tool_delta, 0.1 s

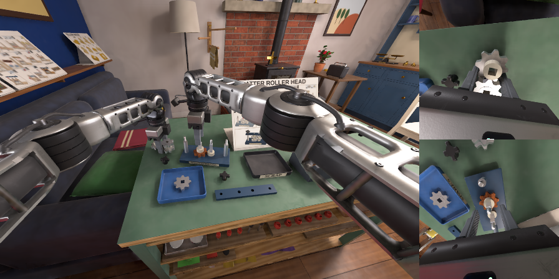R -40 316 441, 0 100 0, 13 0 99, 46. L -207 397 483, 0 100 0, 13 0 99, 44. Base. Head -1 36. Camera 416, 0 59 81, 100 0 0

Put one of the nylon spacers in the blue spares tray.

R499500531500500500500 L500500498500500500488 B500500500 E501500
